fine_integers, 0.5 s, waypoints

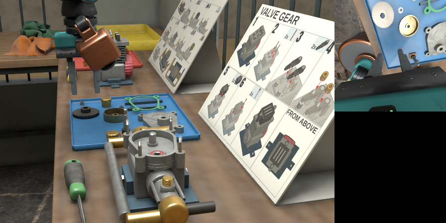R 396 311 99, 0 -1 -100, 100 3 0, 38. Camera 395 -604 373, 19 92 -35, 98 -20 0
39646,31058,9878,21775,22494,-65,3798

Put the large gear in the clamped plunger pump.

39304,39624,7174,21852,22534,-27,3798
